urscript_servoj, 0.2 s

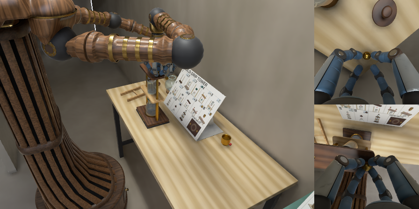R joints 41 91 -89 126 92 -90 -148, 526 -95 1078, 0 0 -100, -59 -80 0, 20, tips 0 -20 178, 20 -1 177, 1 20 178, -19 0 177. L joints 38 74 -105 53 85 -68 19, 823 394 772, 0 0 -100, -100 -1 0, 39, tips 0 29 179, 29 0 178, 0 -29 178, -28 0 178. Torso joints 371. Base. Camera 91 -1104 1642, 32 75 -58, 92 -39 0
servoj([0.7162, 1.5928, -1.5479, 2.2041, 1.6004, -1.5773, -2.5877]) # right
rq_move(229) # right
set_thumb([0.000, -0.020, 0.178]) # right
set_index([0.020, -0.001, 0.177]) # right
set_middle([0.001, 0.020, 0.178]) # right
set_ring([-0.019, 0.000, 0.177]) # right
servoj([0.6654, 1.2851, -1.8262, 0.9301, 1.4767, -1.1947, 0.3260]) # left
rq_move(204) # left
set_thumb([0.000, 0.029, 0.179]) # left
set_index([0.029, 0.000, 0.178]) # left
set_middle([0.000, -0.029, 0.178]) # left
set_ring([-0.028, 0.000, 0.178]) # left
set_torso([0.371])
set_base([0.000, 0.000, 0.0000])

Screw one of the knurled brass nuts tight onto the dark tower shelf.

servoj([0.7166, 1.5911, -1.5499, 2.2048, 1.5977, -1.5762, -2.5876]) # right
rq_move(248) # right
set_thumb([0.000, -0.012, 0.173]) # right
set_index([0.008, -0.001, 0.171]) # right
set_middle([0.001, 0.008, 0.171]) # right
set_ring([-0.008, 0.000, 0.171]) # right
rq_move(201) # left
set_thumb([0.000, 0.030, 0.179]) # left
set_index([0.030, 0.000, 0.179]) # left
set_middle([0.000, -0.031, 0.179]) # left
set_ring([-0.030, 0.000, 0.179]) # left
set_base([0.000, 0.000, -0.0002])
